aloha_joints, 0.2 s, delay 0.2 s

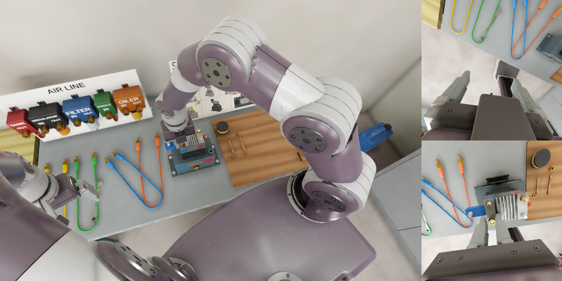R joints -25 36 27 89 0 28 -140, 430 -14 213, 0 0 -100, -24 -97 0, 20. L joints 24 10 25 114 0 32 -24, 352 317 321, 0 0 -100, 0 -100 0, 94. Torso joints 867. Base. Camera 63 97 906, 41 -25 -88, -52 -85 0
[0.413, 0.168, 0.435, 1.985, 0.001, 0.554, -0.414, 1.00, -0.444, 0.621, 0.479, 1.551, -0.008, 0.491, -2.445, 0.22, 0.867, 0.000, 0.000, 0.000]

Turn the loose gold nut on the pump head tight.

[0.412, 0.168, 0.435, 1.985, 0.001, 0.554, -0.413, 1.00, -0.445, 0.623, 0.477, 1.549, -0.009, 0.495, -2.517, 0.22, 0.867, 0.000, 0.000, 0.000]
